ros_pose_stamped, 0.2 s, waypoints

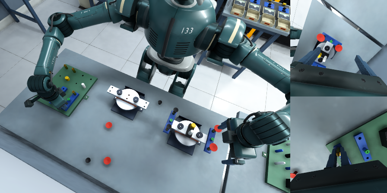R 515 -351 48, -1 -2 -100, -26 -96 2, 12. L 406 346 216, -1 1 -100, 94 33 -1, 110. Base. Camera 629 108 757, -44 -15 -89, -43 90 6
right_pose: {position: {x: 0.5148, y: -0.3512, z: 0.0482}, orientation: {x: 0.991, y: -0.133, z: -0.001, w: 0.011}}
right_gripper: {position: 0.0124}
left_pose: {position: {x: 0.4062, y: 0.3462, z: 0.2162}, orientation: {x: -0.577, y: -0.817, z: 0.000, w: 0.005}}
left_gripper: {position: 0.1100}
base: {forward: 0.0000, left: 0.0000, turn_left: 0.000}

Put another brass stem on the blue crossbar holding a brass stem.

right_pose: {position: {x: 0.5140, y: -0.3508, z: 0.0362}, orientation: {x: 0.991, y: -0.133, z: -0.003, w: 0.011}}
right_gripper: {position: 0.0004}
left_pose: {position: {x: 0.4074, y: 0.3457, z: 0.2159}, orientation: {x: -0.577, y: -0.817, z: 0.000, w: 0.006}}
base: {forward: 0.0001, left: 0.0000, turn_left: 0.000}
